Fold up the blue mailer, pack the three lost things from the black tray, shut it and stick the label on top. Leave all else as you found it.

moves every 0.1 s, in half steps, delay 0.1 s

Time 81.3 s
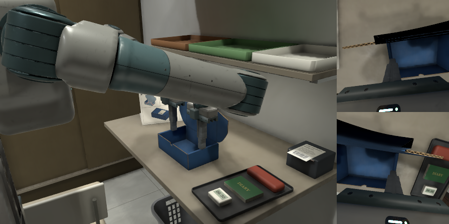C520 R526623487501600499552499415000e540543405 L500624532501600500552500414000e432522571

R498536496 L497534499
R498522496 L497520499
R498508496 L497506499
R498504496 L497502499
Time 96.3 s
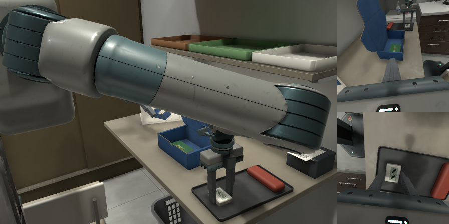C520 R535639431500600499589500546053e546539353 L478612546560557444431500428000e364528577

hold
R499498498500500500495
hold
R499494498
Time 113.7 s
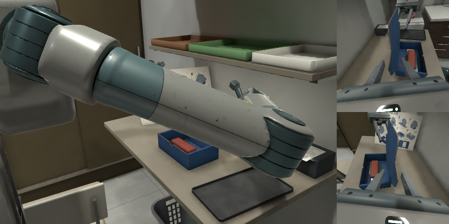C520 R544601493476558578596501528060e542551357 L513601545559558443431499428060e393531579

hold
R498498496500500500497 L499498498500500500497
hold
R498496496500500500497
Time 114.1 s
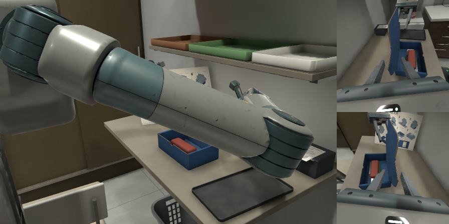C520 R544601493476558578596501528057e542551357 L513601545559558443431499428057e393531579

L498498496500500500497
R499498498500500500497
R499498498 L498498496500500500497
R499498498500500500497
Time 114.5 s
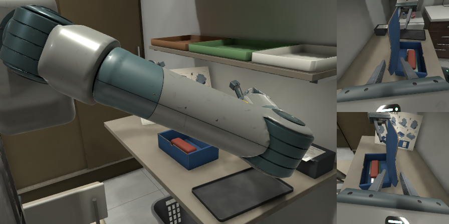C520 R544601493476558578596501528051e542551357 L513601544559558443431499428051e393531579

L499498498500500500497
R498498496500500500497
L499498498500500500497
R498498496500500500497
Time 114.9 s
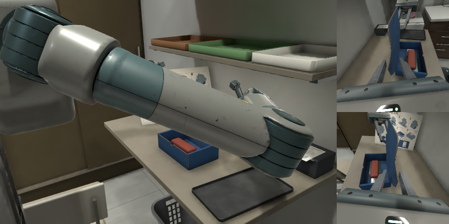C520 R544601493476558578596501528045e542551357 L513601545559557443431499428045e393531579

L498496496500500500497
R499498498500500500497
L498496496500500500497
R497498499502500499497
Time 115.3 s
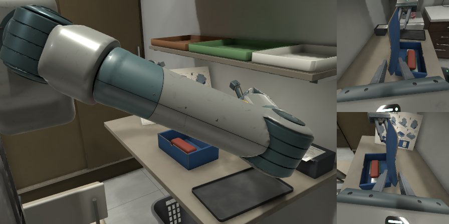C520 R544601493476558578596501528039e542551357 L513601544559557443431499428039e393531579

L499498498500500500497
R497498497500500500497
L499498498500500500497
R498498496500500500497
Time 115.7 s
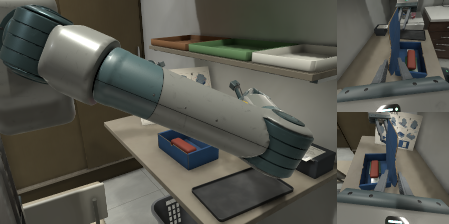C520 R544601493476558578596501528033e542552357 L513601545559557443431499428033e393532579

L498498496502500499497
R499498498500500500497
L498498496501500502497
R499498498500500500497
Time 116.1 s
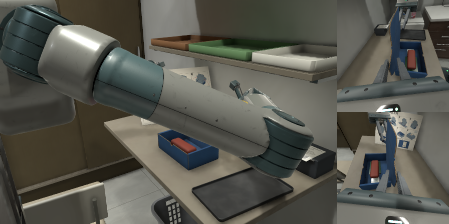C520 R544601493476558578596501528027e542551357 L513601544559558443431499428027e393531579

L499498498500500500497
R498498496500500500497
L498498496500500500497
R497496497500500500497 L497496497
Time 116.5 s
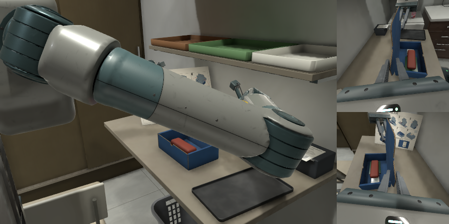C520 R544601493476558578596501528021e542551357 L513601545558558443431499428021e393531579

L498496496500500500497
R499496498502500499497
R499498498 L499498498500500500497
R498498496500500500497
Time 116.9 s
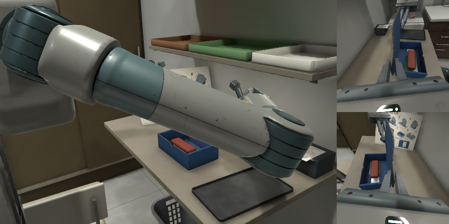C520 R544601493476558578596501528015e542552357 L513601544558558443431499428015e393531579

L499498498500500500497
R498498496500500500497
L499498498502500499497
R499498498500500500497
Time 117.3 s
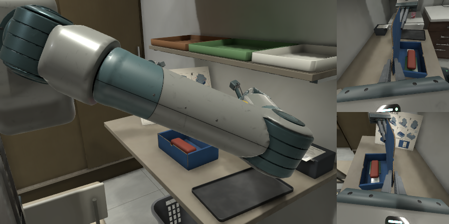C520 R544601493476558578596501529009e542551357 L513601545558558443431498428009e393531579

L498496496502500499497
R499498498500500500497
L499496498500498500497
hold
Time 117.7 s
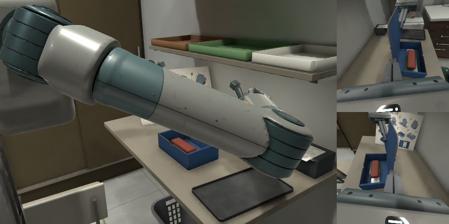C520 R544601493476558578596501529002e542552358 L513601544558558443430499428002e393531579

R499498498500502500507
L499496498500500500507
Le498524494
Le494536491
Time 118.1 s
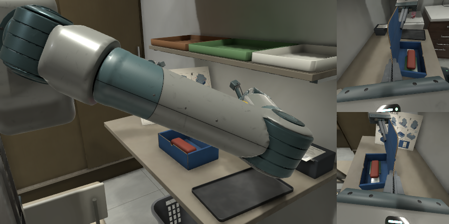C520 R544601493476558578596501529002e542552357 L513601544558558443431499428002e393531579

Le488548487
Le490554485
L498498496e491554484
Le493554483
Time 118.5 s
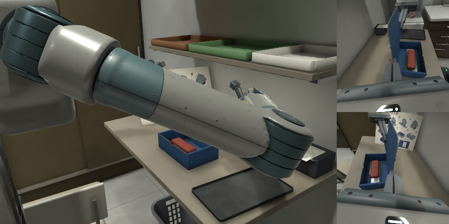C520 R544601493476558578596501528002e542552357 L513601545558558443430499428002e391539577

Le494554481
Le496554480
Le497558477
Le498560475
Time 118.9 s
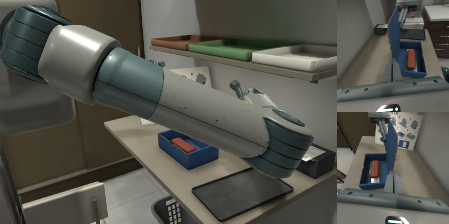C520 R544601493476558578596501528002e542552357 L513601545558558443430499428002e389548574

Le501562471
Le503562471
Le506564467
Le509566464
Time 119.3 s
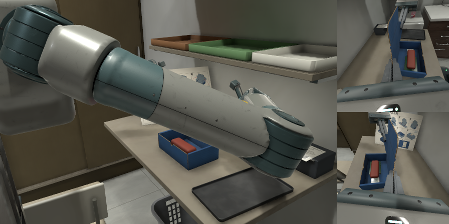C520 R544601493476558578596501528002e542551357 L513601545558558443431499428002e389555571

Le512568461
Le515568457
Le517568456
R498500496499512498500 L498498494499488498500e498556462
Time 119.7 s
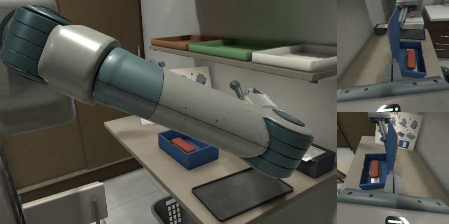C520 R544601493476558578596501528002e542552357 L512601545558558443431499428002e390567564

R496500495501526497500 L495498493501472497500
R493500492501538497500 L494498491501462497500
R486500493501542497500 L494498490501458497500
R485500495501544497500e474550483 L494498490501456497500
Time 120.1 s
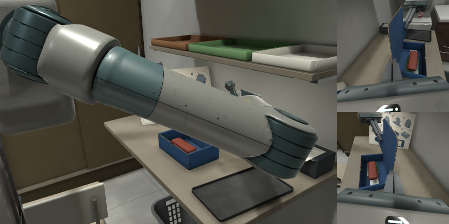C520 R543601493488558581599500515002e542550355 L512601544566558452442500419002e385572561

R488500496502544499500e455584490 L494498491501454497500
R488500498502548499500e444602501 L494498490501454497500
R491500499502548499500 L495498489501454497500
R492500501504550498500 L495500489501454497500
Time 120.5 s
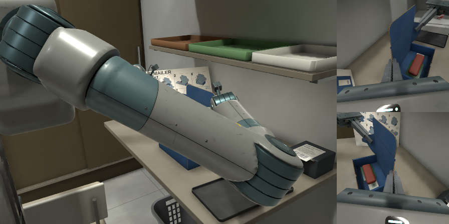C520 R541601492509557582599498490002e536561352 L511601543577557472465501406002e375574558

R494500500504550498500 L497500488500452496500
R494500500504550498500 L499500487500452496500
R494500500504550498500 L499500487498452496500
R494500500504550498500 L499500487498454496500
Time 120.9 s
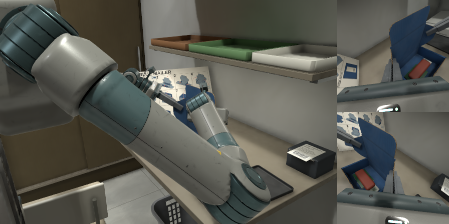C520 R540601492535555576591497459002e523580358 L510601541583555497495503400002e372586547

R494500502504550498500 L499500487498454496500
R494500502504548500500 L499500487500454496500
R494500500504548500500 L500500489498452496500
R494500500504548500500e435548580 L502500488498452496500
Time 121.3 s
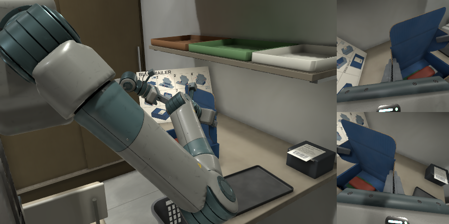C520 R539601493553553566579498439002e515589367 L510601540583554517519502402002e375596535

R494500500504550500500 L502500488498452496500
R494500500504550500500 L502500488500452496500
R494500500504550498500 L500500489500452494500
R490502497509542494500e445524566 L495502489502460488500
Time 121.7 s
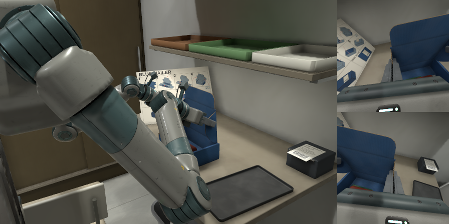C520 R538601494569552550559499419002e504597380 L510602539576552539545501411002e384607515

R484506492515528483500 L486504486509474479500
R476510484519514473500 L478508483516488470500
R469514478522506463500 L470512480522494463500
R467516477524502462500 L468516479524498462500
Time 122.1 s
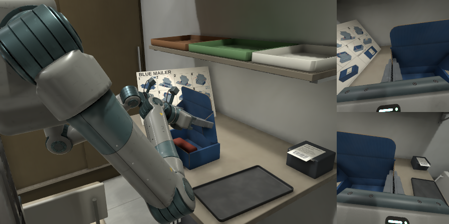C520 R535602493581540543546502411002e495601386 L509602537575541552557498418002e384613498

R469520478524500462500e467522446 L468520479524500462500
R469524478520498468500e472516453 L468524479520502470500
R470532480511496480500e480512461 L470530480512504482500
R473536481e485508467 L471534482506504493500
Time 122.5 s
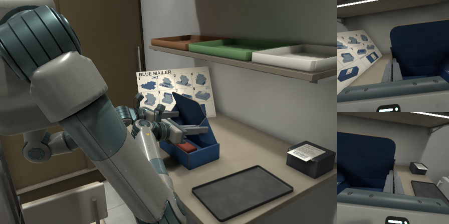C520 R530606490587516547547503412002e489605375 L503606534582516555556497417003e367613481

R475540482499496498500 L474540483502504499507
R478544483498494501507 L477542486501504502500
R479544485496494502500 L480544489501504502500
R484544487497494499500 L483542490503504501500
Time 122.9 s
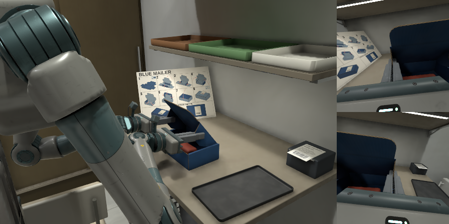C520 R527610488586513550550502413003e487606372 L500611532583514554554498416003e362612477

R485544489497496497500 L485544491504504500500
R487540490 L488538492503504501500
R493528492497498499500 L491528495
hold
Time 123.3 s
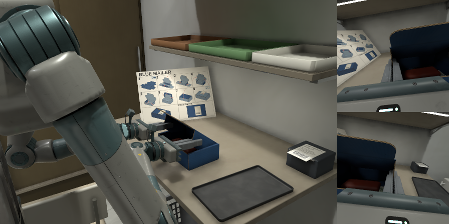C520 R525616486585511551552500414003e486607369 L498616530585511552552500415003e359611472

L497508499499500503500
hold
L499504498
hold
R499504498499500503540
R499504498499500503540
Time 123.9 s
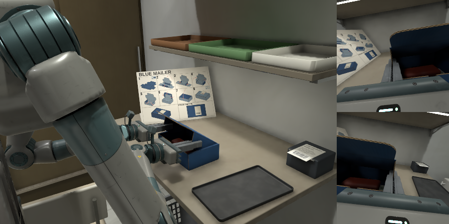C520 R525617486585511552552500415002e485607368 L497617530585511552552500415002e359611470

R497502499499500503540
R497500499499500503527
hold
hold
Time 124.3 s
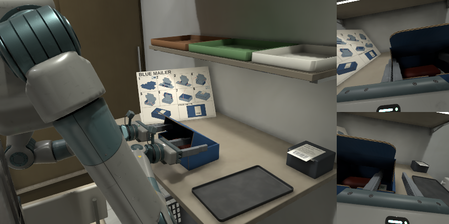C520 R524618486585512552552500415070e485607368 L497617530585511552552500415002e359611470

R495498498
R469494482e492504486
R440490459e477508470
R434484432496500502500e477506444
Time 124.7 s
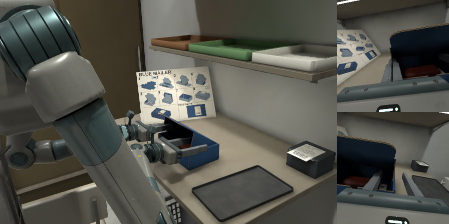C520 R523618485585513552552500415070e485607368 L497617530585511552552500415002e359611470

R451480410488498503500e489498425
R495478396481498506500e518484411
R533478396473496507500e546468406
R554474420466494507500e565460431
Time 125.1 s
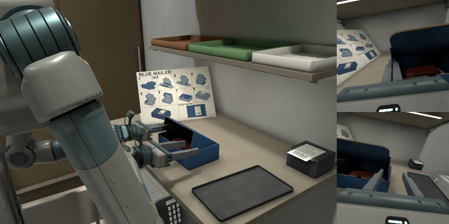C520 R515615473584517552553496415070e483607357 L497617530585511552552500415002e359611471

R555468454461490505500e572458464
R548464485456488503500e575460500
R544460502455486501500e578462522
R541458511453484502500e581460534
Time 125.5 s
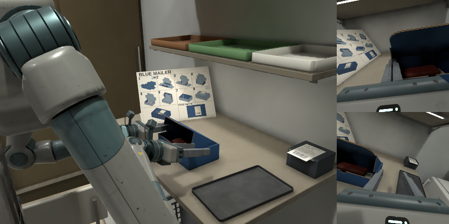C520 R524611463581530551557481420070e494601349 L497617530585512552552500415002e359611470

R541458511453484502500e582456542
R540458514453484502500
R536458515453482502500
R525456520456480503500
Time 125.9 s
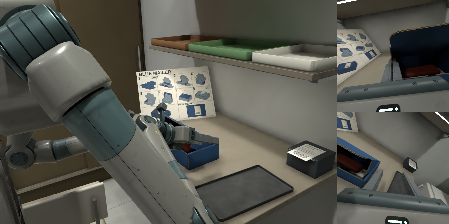C520 R532604465576545547564460435070e510592357 L497617530585512552552500415002e359611470

R512456523456478503500
R497454529458476504500
R483454533458474504500
R474454537459472506500
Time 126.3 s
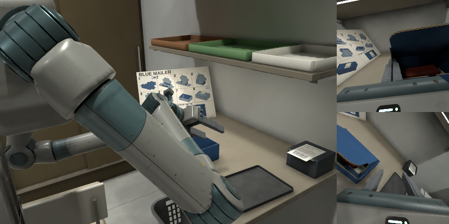C520 R534598468570556544571449452070e518586364 L497617530585512552552500415002e359611470

R470454538459472506500
R470454538459472506500
R470454538459472506500
R468456539461472505500e533436597
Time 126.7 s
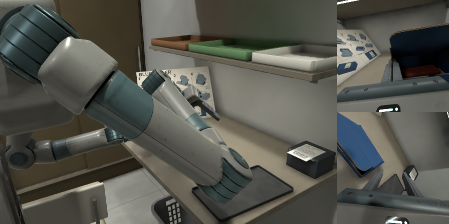C520 R530590475561569539579443479070e526576383 L497617530585512552552500415002e359611470

R463462543461470505500e540418594
R454472551464468506500e542402593
R444486559464466508500e539394592
R438498566467466509500e529392594
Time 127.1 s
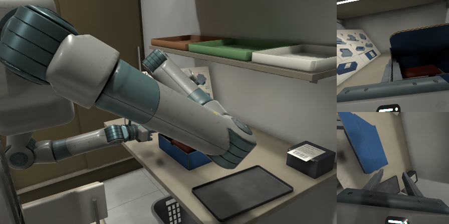C520 R525585482553578534582443502070e531566394 L497617530585512552552500415002e359611470

R433504570467464509500e521390595
R432506573467464509500e512390594
R432508571470464510500e502390594
R441518556475470508500e497408577
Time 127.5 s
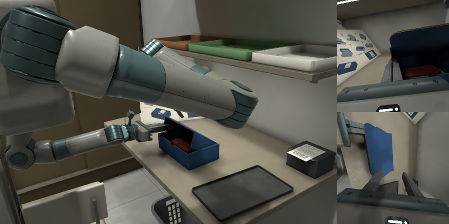C520 R514585495543586526581450532070e535544414 L497617530585512552552500415002e359611470

R453528538481478508500e496432553
R471526520e497460529
R486516508495494504500
hold
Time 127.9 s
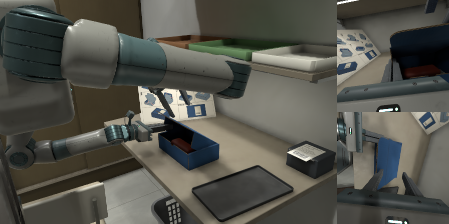C520 R507589501537590522578457546070e535536420 L497617530585512552552500415002e359611470

hold
hold
L499502498499500503517
hold
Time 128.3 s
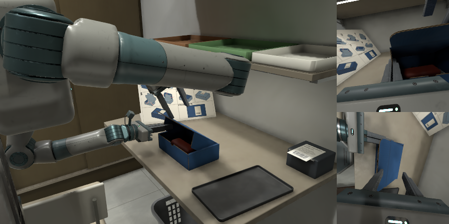C520 R506590501536591522578458547070e534535421 L497617530585512552552500415002e359611470

hold
hold
L497498497
L484492492497508508500
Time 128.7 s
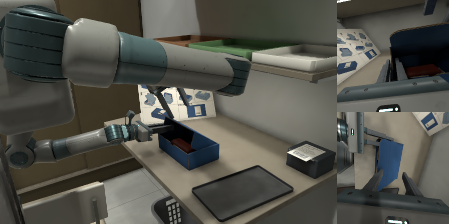C520 R506590502536591522578458547070e535535421 L497618530585513552552500415019e359611471

L466490481492518518500
L452486472487526527500
L445488466487530531500
L442490463485532532500
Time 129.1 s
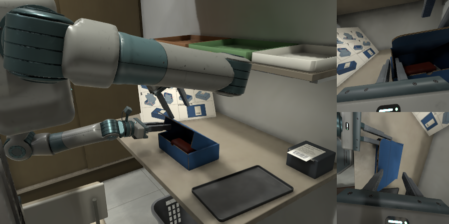C520 R506590501536591522578458547070e535535421 L493616528587520545546501411019e351608486

L443490467486534534500
L446490500486532536500
L455492542487528538500
L482500572485518538500
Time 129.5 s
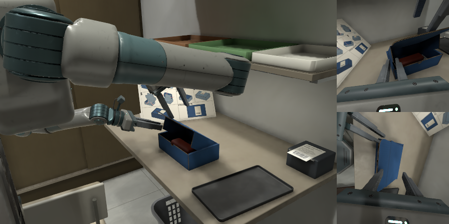C520 R506590502536591522578458547070e535535421 L484615525587542525528500404019e341591525

L514512583481506538500
L545522579476494538500
L568530576475486538500
L580534569472482537500
